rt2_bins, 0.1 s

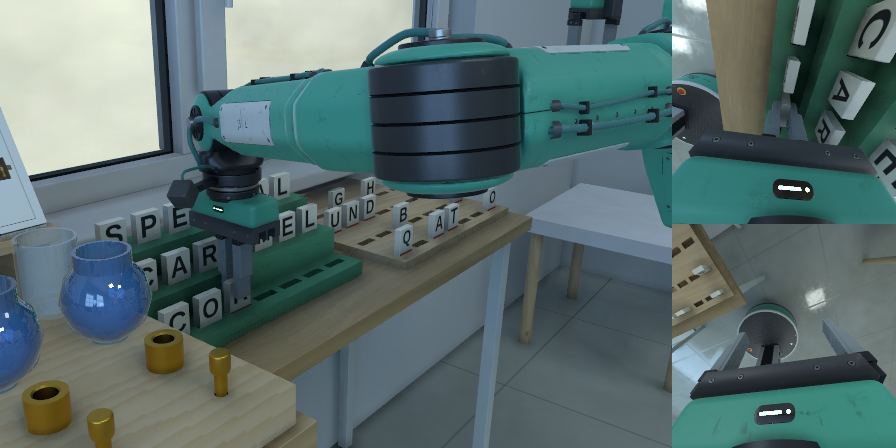R 467 -236 266, 0 0 -100, 0 -100 0, 110. L 409 607 23, 0 0 -100, 97 23 0, 11. Base. Camera -266 1002 369, 73 -60 -32, -63 -78 2

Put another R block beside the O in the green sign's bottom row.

0 128 128 128 128 128 128 0 128 128 128 128 128 128 255 128 128 128
